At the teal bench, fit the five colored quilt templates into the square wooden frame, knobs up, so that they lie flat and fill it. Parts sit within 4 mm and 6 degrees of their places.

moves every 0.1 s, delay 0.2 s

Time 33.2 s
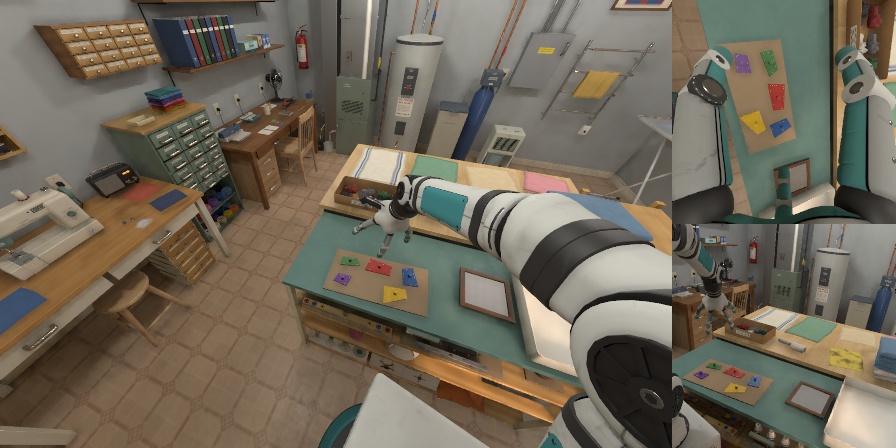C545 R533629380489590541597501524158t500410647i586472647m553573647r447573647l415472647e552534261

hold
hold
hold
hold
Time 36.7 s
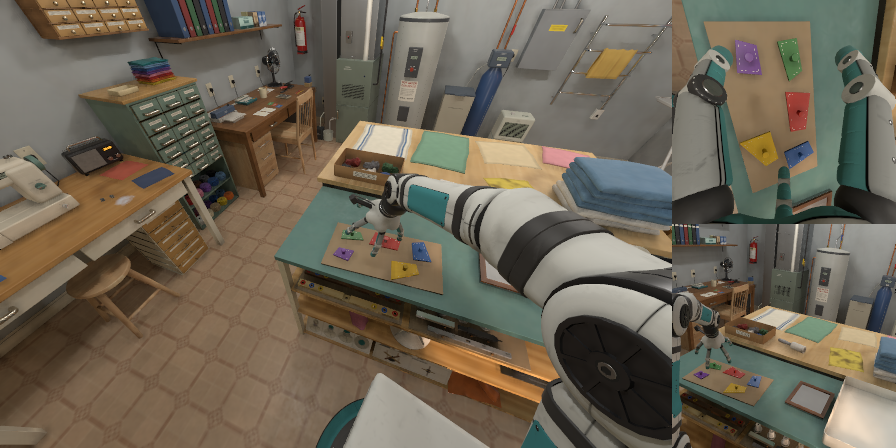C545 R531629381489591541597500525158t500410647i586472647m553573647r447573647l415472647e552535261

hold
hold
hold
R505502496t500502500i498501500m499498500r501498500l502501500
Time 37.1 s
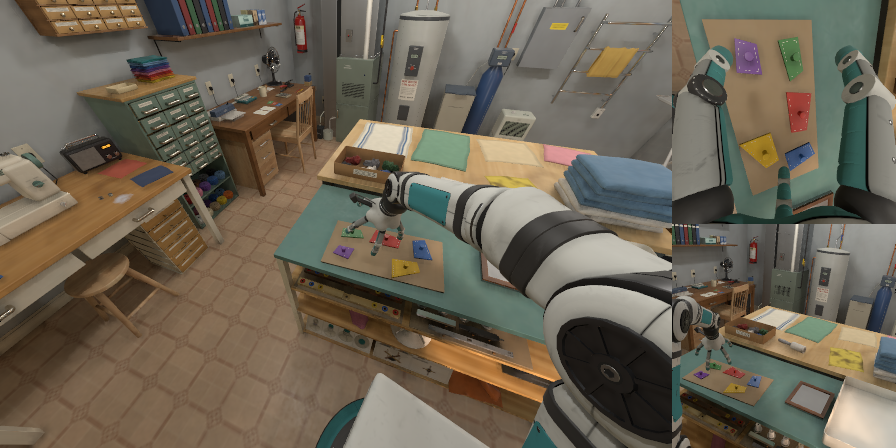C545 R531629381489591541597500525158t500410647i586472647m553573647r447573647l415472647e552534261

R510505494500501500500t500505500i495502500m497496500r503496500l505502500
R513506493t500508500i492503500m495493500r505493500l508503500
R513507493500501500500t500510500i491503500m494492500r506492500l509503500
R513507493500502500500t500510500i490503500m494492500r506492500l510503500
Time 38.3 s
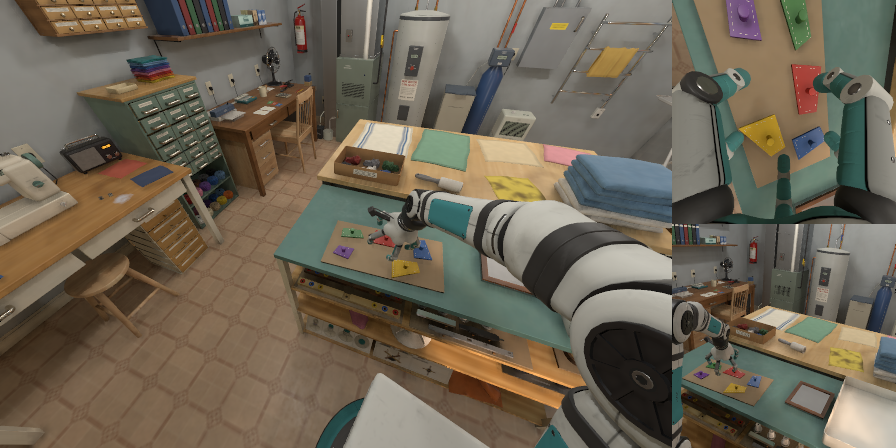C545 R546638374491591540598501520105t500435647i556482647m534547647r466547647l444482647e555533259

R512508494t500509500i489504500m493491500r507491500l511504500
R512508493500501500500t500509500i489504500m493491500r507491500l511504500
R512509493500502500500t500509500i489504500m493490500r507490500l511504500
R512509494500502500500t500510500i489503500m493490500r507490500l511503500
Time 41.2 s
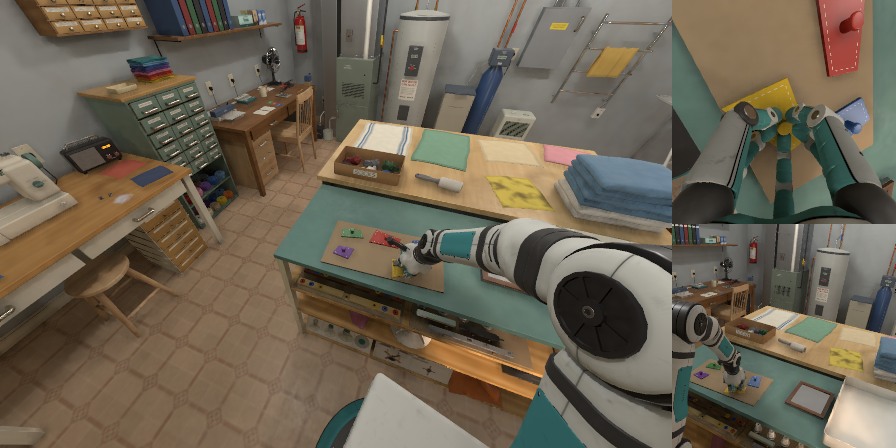C545 R562664367497592540600500508016t500485647i514496648m510514647r490513647l485496647e559537268

Rt500505496i489504493m494493494r505493494l510503494
Rt500510493i482506488m490487490r509488490l516505490
R500500499t500513492i480507486m488485488r511485488l519506487
Rt500512493m489485489l518506488
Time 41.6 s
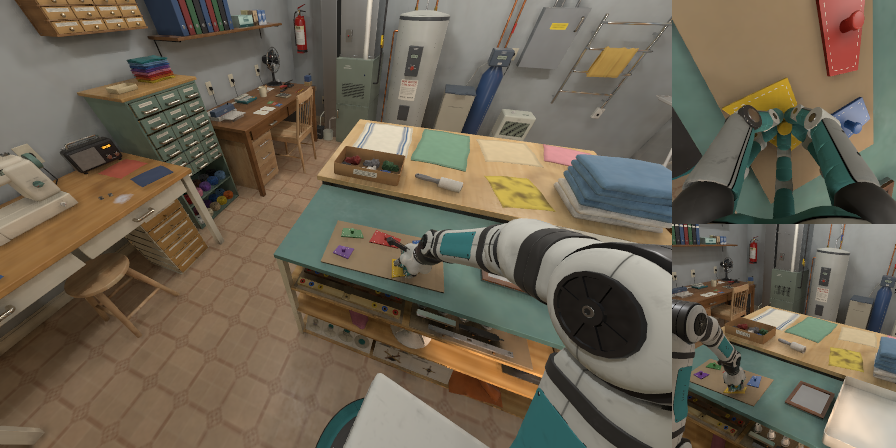C545 R562665367497592540600500508013t500486646i513496648m509512647r491512647l487496647e559537268

hold
R500497499i481506488
R500489499
R502480499
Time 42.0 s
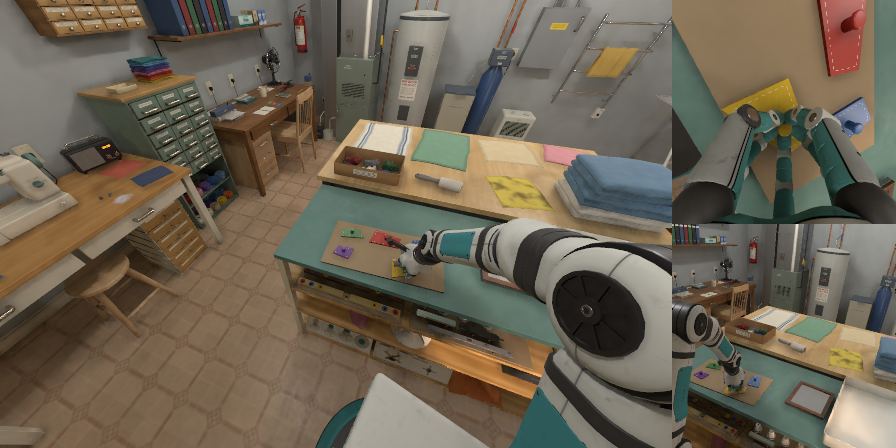C545 R562664367497592539600500508012t500487646i512496647m509512646r492511646l487496646e559537268

R510472500
R520470502499501500500
R534480505499502500500
R545493507500503500500
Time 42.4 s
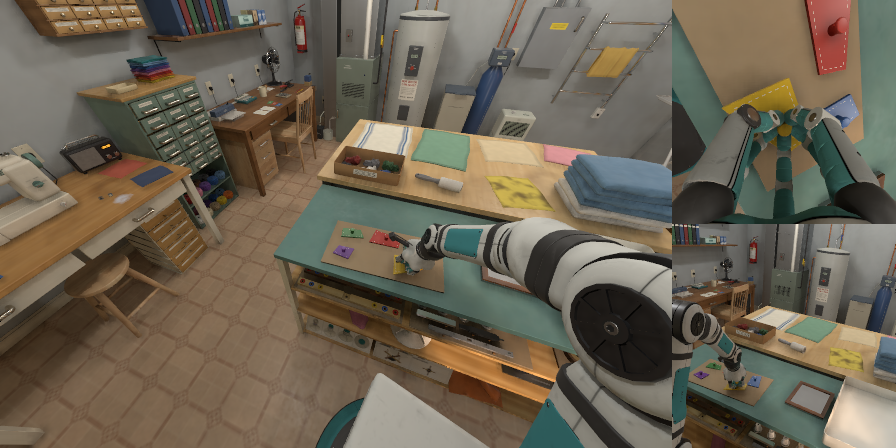C545 R565656368497592540600500508012t500487646i512496647m509512646r492511646l487496646e560534262

R550499507500503500500
R551499507499503500500
R550499507499503500500
R550499507500503500500
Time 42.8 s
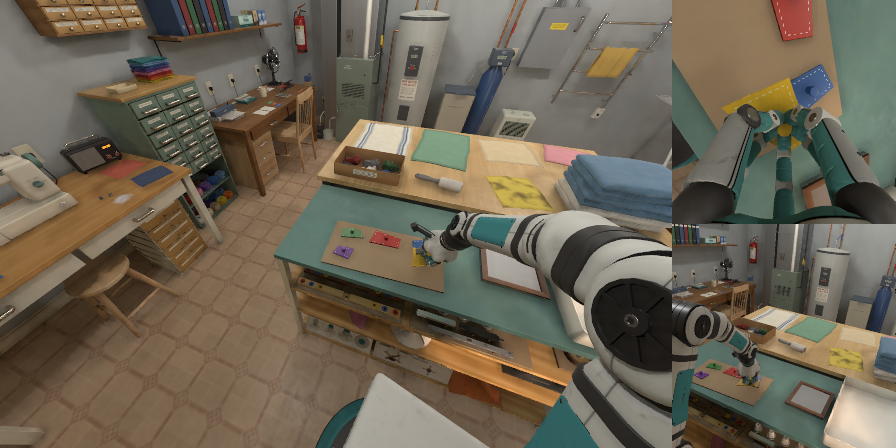C545 R584652371498592539600500504012t500487646i512496647m509512646r492511646l487496646e566537266

R550499507500503499500
R550499507500503499500
R550499507499503500500
R550499507499504500500
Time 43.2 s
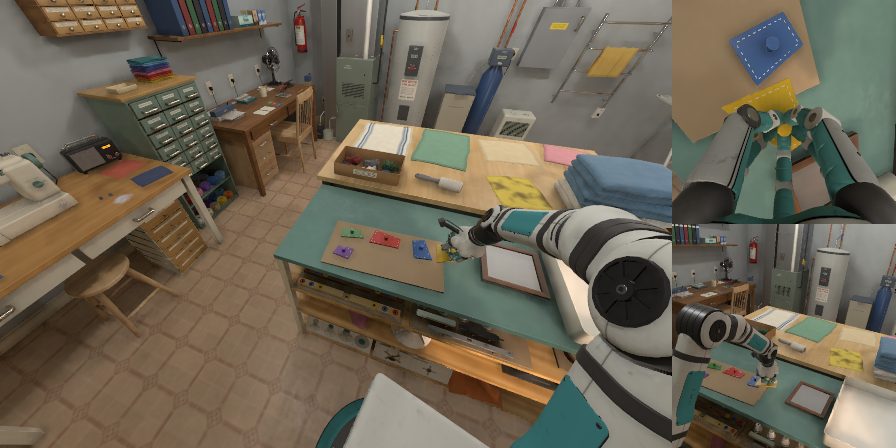C545 R606653375500593538600500500012t500487646i512496647m509512646r492511646l487496646e574541272

R550499507500504499500
R550499507500503499500t500511494m488486489r510486490l517507489
R550499507500503499500
R550499507500503499500
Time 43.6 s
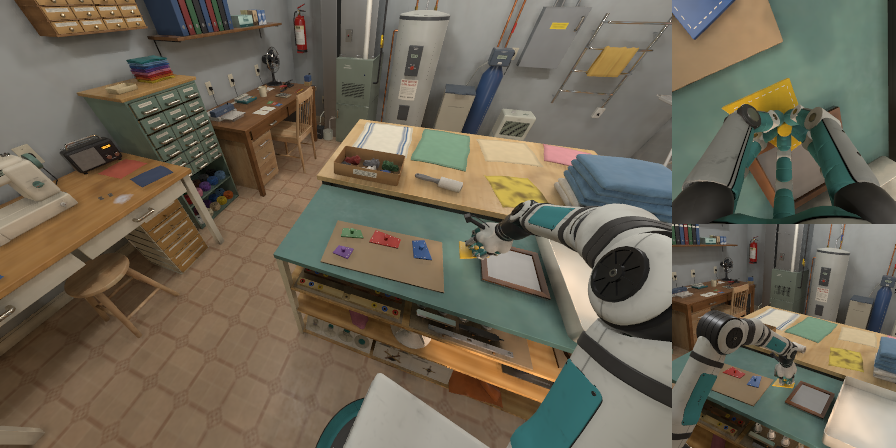C545 R628653379502593537600500495012t500487646i512496647m509512646r492511646l487496646e584548278

R549500506500503500500
R546504506500503500500
R529514504
R510522501
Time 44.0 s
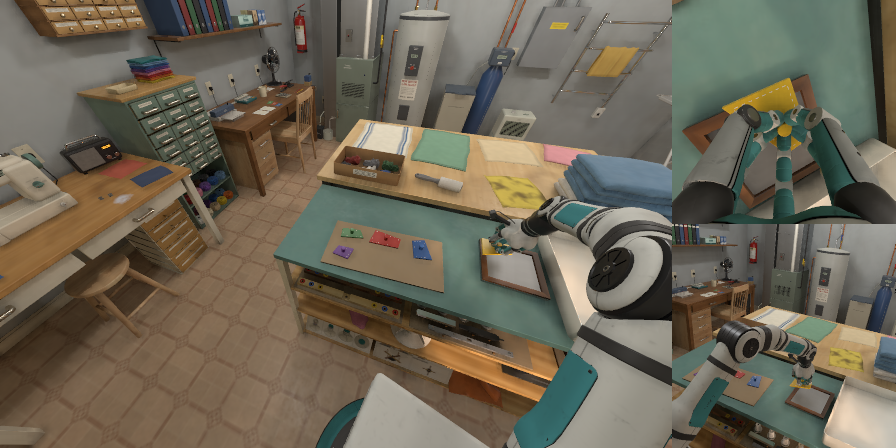C545 R653654383503593536599500490012t500487646i512496647m508512646r492512646l487496646e594557284

R501515499
hold
hold
hold
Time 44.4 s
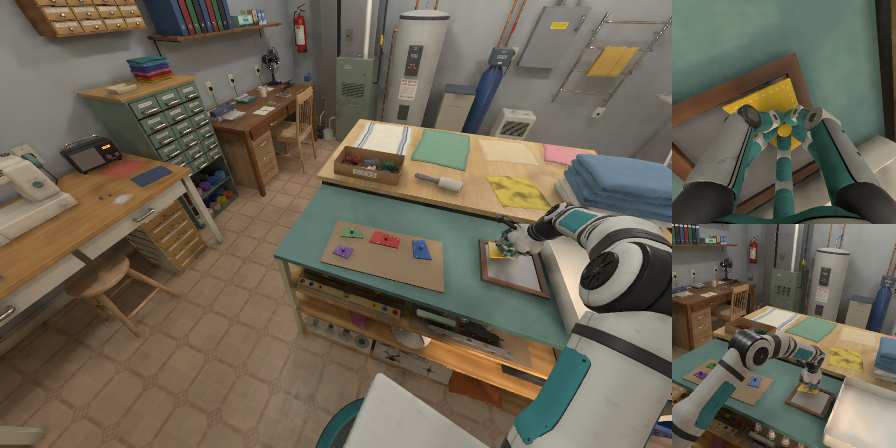C545 R655660383504593536599500489012t500487646i512496647m508512646r492512646l487496646e597561286

hold
R500500499499500499500
R500502500499498498500
R500503501499498499500
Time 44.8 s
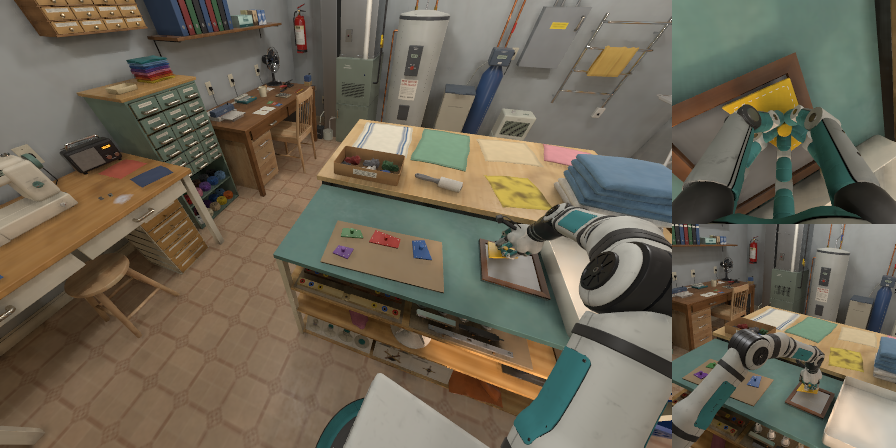C545 R655660383504594535599499489012t500487646i512496647m508512646r492512646l487496646e596561286

R500504500
R500504499
R500504498
R500503498
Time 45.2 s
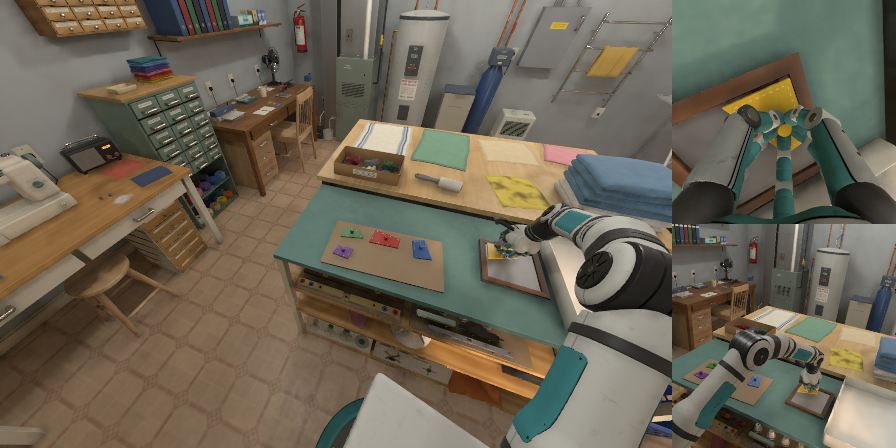C545 R655662384505594534600498491012t500487646i512496647m508512646r492512646l487496646e597562287

R500502499
R500501500
R499500501
R498500501
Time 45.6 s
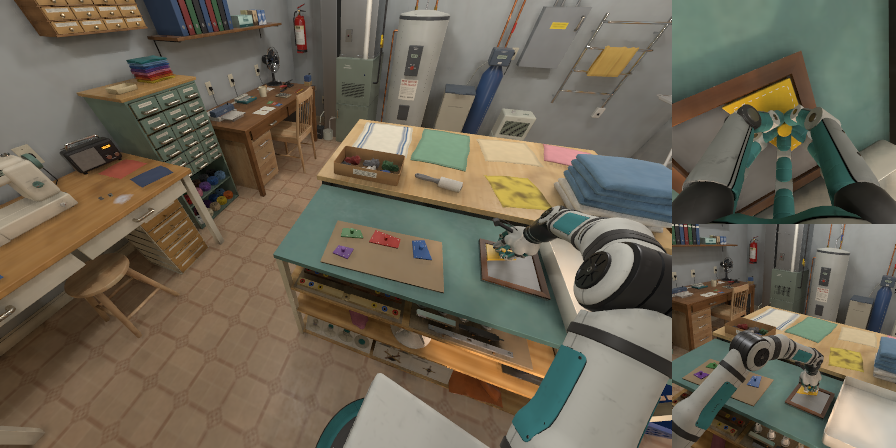C545 R655664384505594534600498491012t500487646i512496647m508512646r492512646l487496646e597563288

R498500502
hold
hold
Rt500508495i486505491m491489492r508489492l513506492
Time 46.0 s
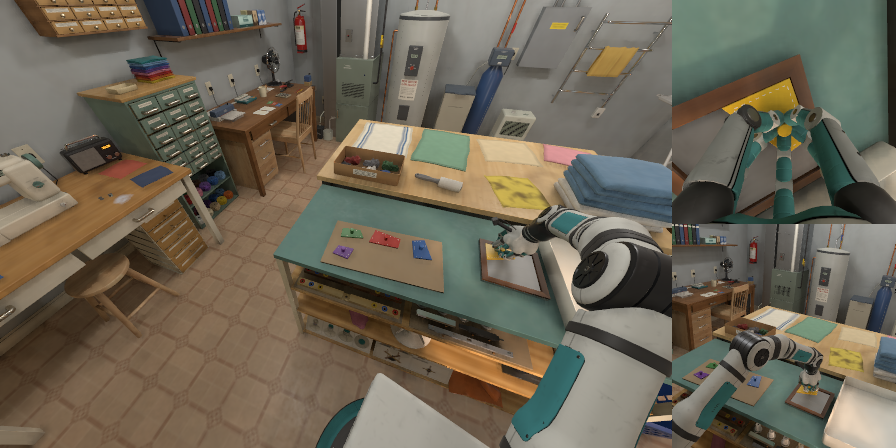C545 R655664385505594534600498491012t500487646i512496647m508512646r491512646l487496646e597563288

R500499500t500503499i495502498m497496498r503496498l505502498
Rt500499500i501500500m500501500r500501500l500499500
R500498500
Rt500499499m501500499r500500499l500500499
R500498500i501499499m501500499r500500499l500500499
Rt500497500i503499500m502502500r499502499l498499499
R500495499t500493500i508497500m504505500r497505499l494498499
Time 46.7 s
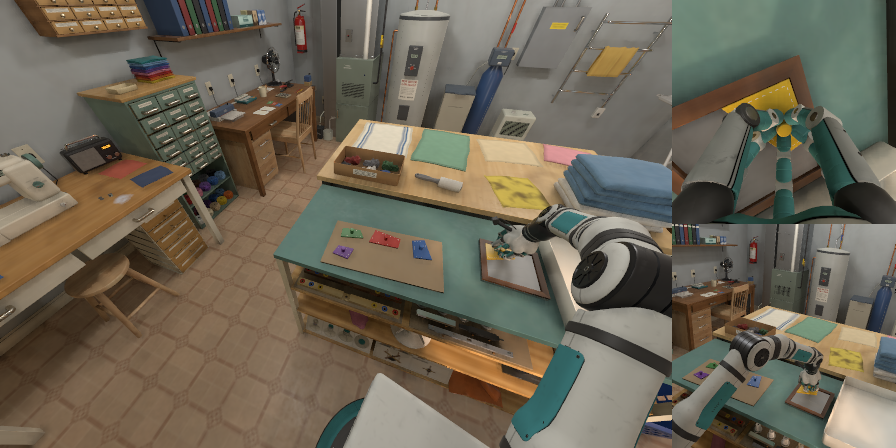C545 R655663385505594534600498491016t500485646i514496647m510514646r490514647l484495647e597563288

R500483499t500491500i510497500m505507500r495508499l490496499
R498472499500499500500t500493501m504505500r495507500l493497500
R489470500500495499500r498503501
R478475502500490499500
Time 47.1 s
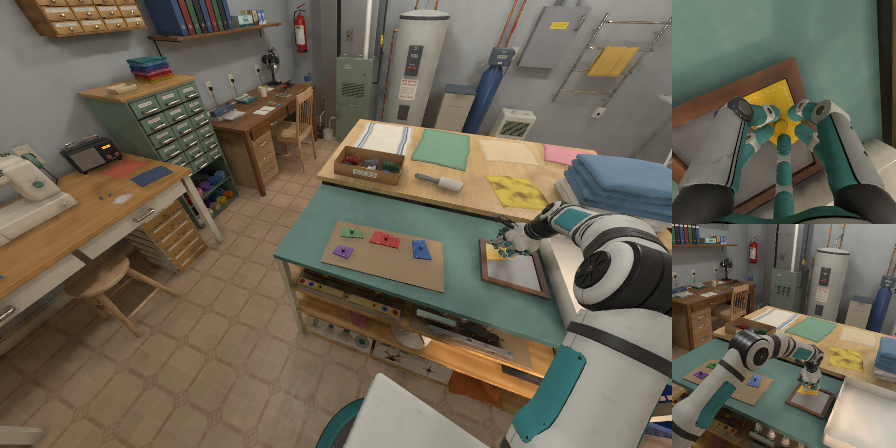C545 R654657385504594534600498492032t500477646i522493646m514519646r486520646l477492646e596561286

R469485504500485499500
R464495505501482499500l500500501
R461499505501482499500
R462499505501482499500
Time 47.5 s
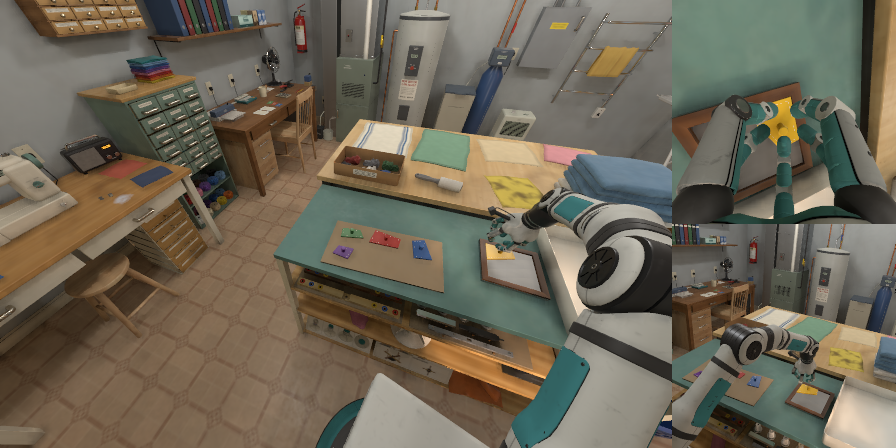C545 R642651387499594535599496513034t500475647i524492646m515520646r485521647l476492646e590556285

R461499505501481499500
R462499505501481499500
R462499505501482499500
R462500505501482499500
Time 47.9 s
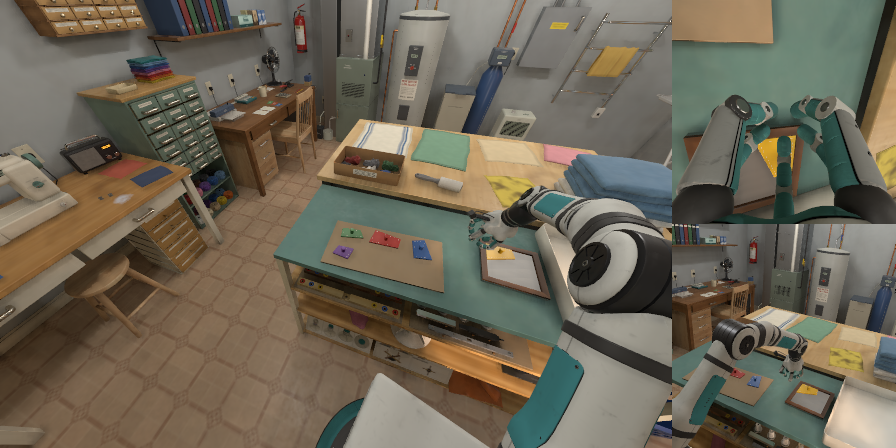C545 R624650390491593535591493540034t500475647i524492646m515520646r485521647l476492647e585553285

R461499505501482499500
R461498505501482499500
R462498505502481500500
R462499505502481500500
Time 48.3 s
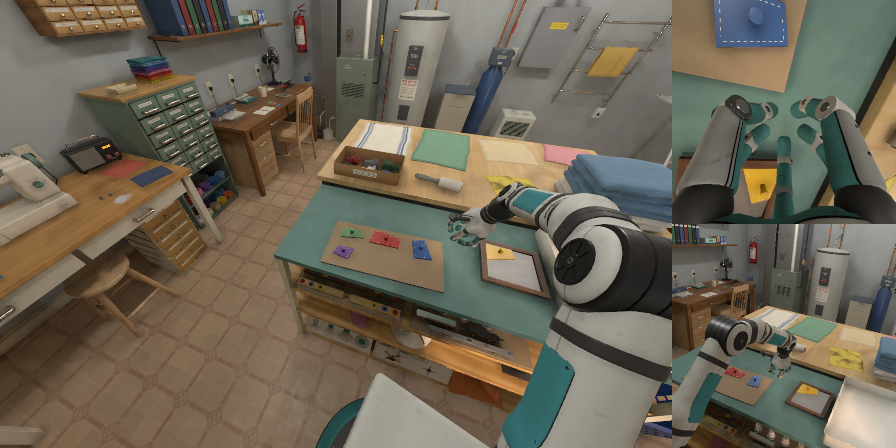C545 R607650392484593533577491563034t500475647i524492646m515520646r485521647l476492647e580551286

R462499505501482500500
R461499505501482500500
R462499505502482499500
R462499505502482499500
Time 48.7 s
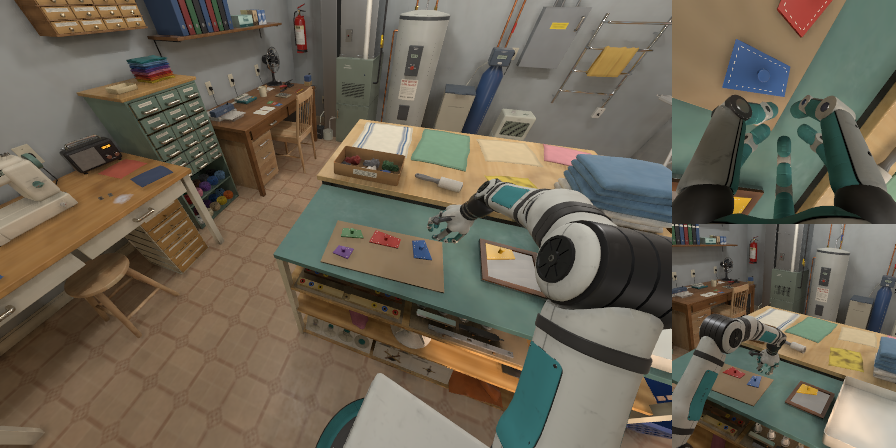C545 R590650395475592529556489582034t500475647i524492646m515520646r485521647l476492647e575552288

R462499505502481500500
R462499506502481500500
R462498506502482500500
R461499505501482500500
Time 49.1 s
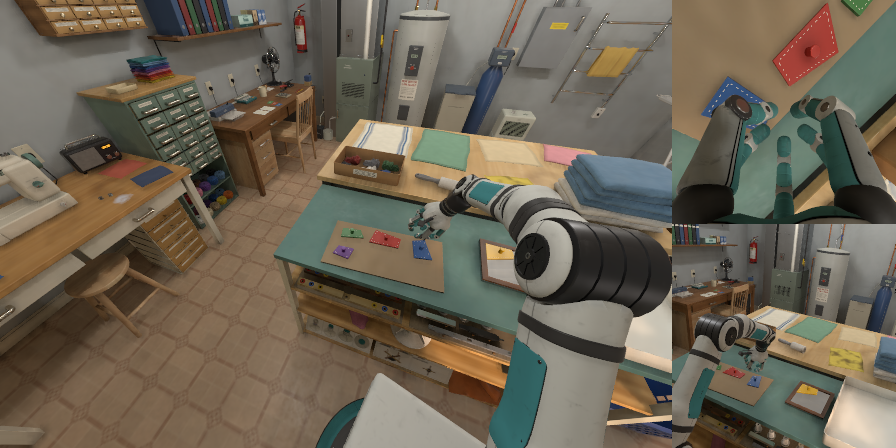C545 R572650397469592524530486594034t500475647i524492646m515520646r485521647l476492647e570553291

R461502505501482501500
R463506505502482501500
R473513503502486500500
R482518502501492500500
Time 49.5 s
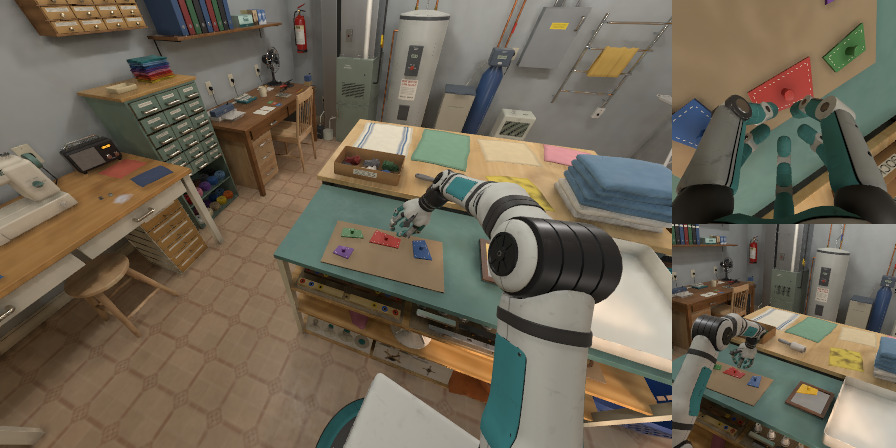C545 R555652400463592516503484599034t500475647i524492646m515520646r485521647l476492647e565557295

R492513500501496501500
R498504499
R501499498500500500500
hold
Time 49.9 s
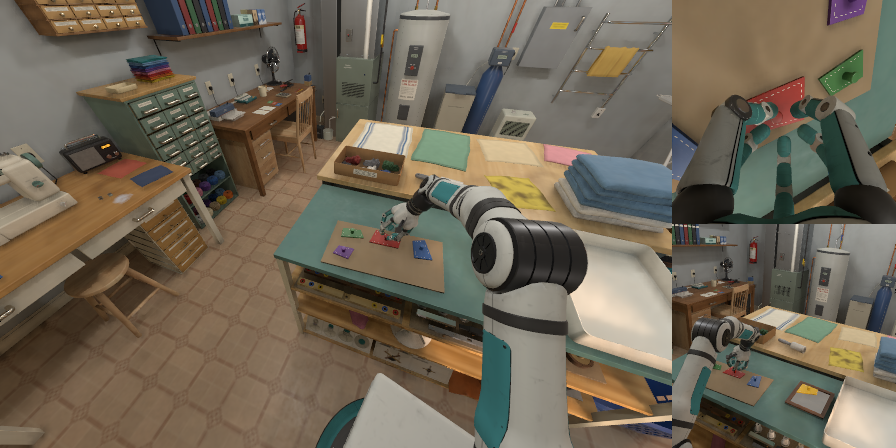C545 R550658401462591514495483598034t500475647i524492647m515520646r485521647l476492647e564560298

hold
R500505500t500502500i498500500m499499500r501498500l502501500
R500511500t500505500i495501500m498497500r503496500l505502500
R500513499t500505500r503496500l505502500
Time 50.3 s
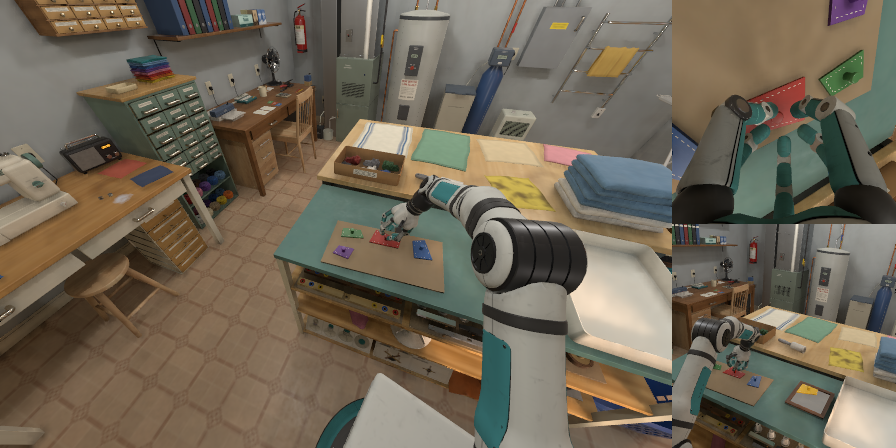C545 R550659401462591514495483598033t500476647i524492646m515520646r485520647l476492647e564560299

R500511498t500505500i495502500m497497501r503496500l506502500
R500508498t500505500i495502500m497497501r503496500l506502500
R500504499t500505500i495502500m497496500r503496500l506502500
R501501499t500505500i495502500m497495500r503495500l506502500
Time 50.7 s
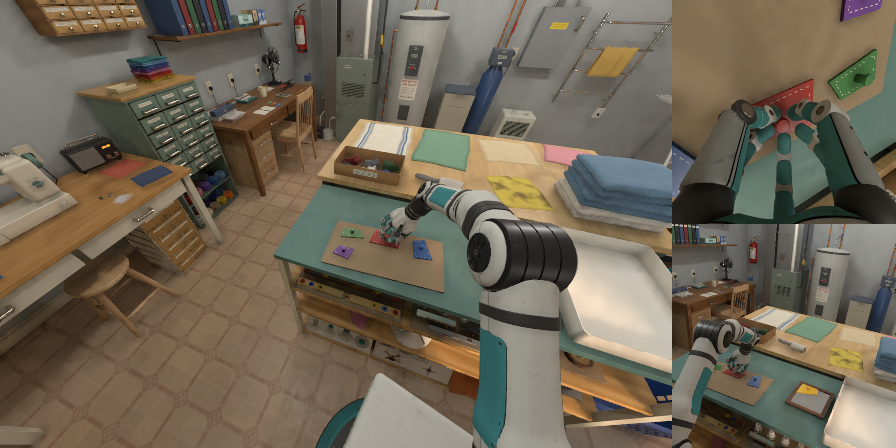C545 R550664401462591514495483598023t500482647i518494647m512517647r489516647l482494647e564562300

Rt500506500i495502500m497495500r503495500l506502500
Rt500506499i499500499m497495499r503495499l501500499
R500500499t500502499i497501499m498497499r502498499l503501499
Rt500506496i490503494m494491494r506493495l510503494
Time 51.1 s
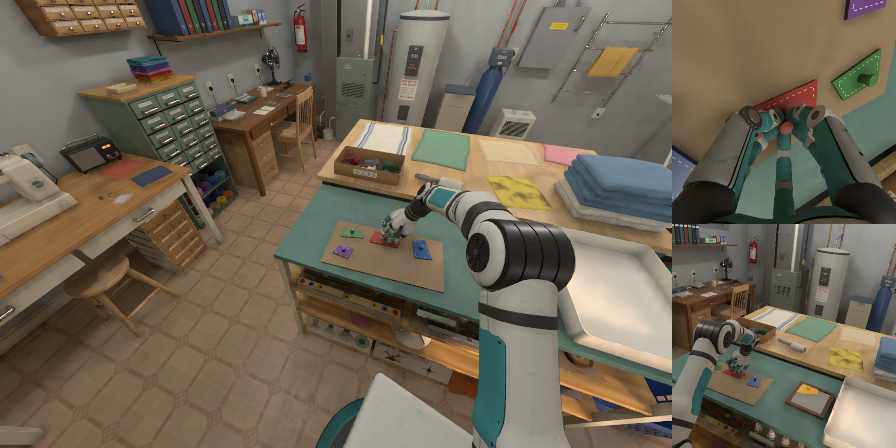C545 R550664401462591514495483598014t500487648i516495648m510514648r491512648l487496648e564562301

Rt500511493i483505490m490486489r509488490l516505490
Rt500514491i479506487m488483487r511485488l520506487
Rt500513492i480506488l519506488
R500497499
